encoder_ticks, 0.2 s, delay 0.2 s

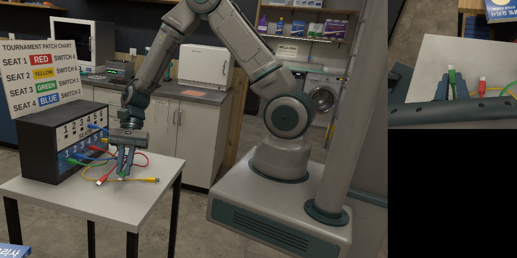R joints 1 41 15 116 -141 -42 -139, 444 198 57, -26 52 -81, 89 45 0, 13. Torso joints 545. Base. Camera -46 743 453, 43 -84 -33, -87 -48 10
2063,2511,2213,3369,440,1575,465,13,545,0,0,2048

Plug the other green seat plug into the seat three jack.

2049,2404,2194,3447,603,1726,641,0,545,0,0,2048
